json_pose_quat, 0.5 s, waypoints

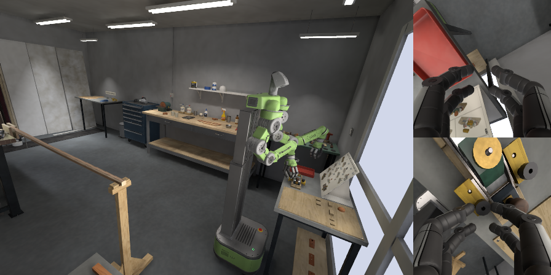R 281 78 48, 19 -12 -97, 80 -56 23, 22, tips 18 -18 146, 18 20 147, -18 19 146, -18 -18 146. L 441 475 135, 0 0 -100, 54 84 0, 26, tips 18 21 146, 18 -21 147, -18 -21 147, -18 21 147. Base. Camera 278 -1432 766, -44 84 -32, 87 49 8
{"right": {"position": [0.281, 0.078, 0.048], "rotation": [0.099, 0.882, 0.458, 0.059], "gripper": 0.022, "thumb": [0.018, -0.018, 0.146], "index": [0.018, 0.020, 0.147], "middle": [-0.018, 0.019, 0.146], "ring": [-0.018, -0.018, 0.146]}, "left": {"position": [0.441, 0.475, 0.135], "rotation": [0.001, -0.284, -0.959, 0.002], "gripper": 0.026, "thumb": [0.018, 0.021, 0.146], "index": [0.018, -0.021, 0.147], "middle": [-0.018, -0.021, 0.147], "ring": [-0.018, 0.021, 0.147]}, "base": [0.000, 0.000, 0.000]}

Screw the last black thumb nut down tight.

{"right": {"position": [0.280, 0.078, 0.048], "gripper": 0.024, "thumb": [0.018, -0.019, 0.146], "index": [0.018, 0.021, 0.146], "middle": [-0.018, 0.013, 0.146], "ring": [-0.018, -0.011, 0.147]}}
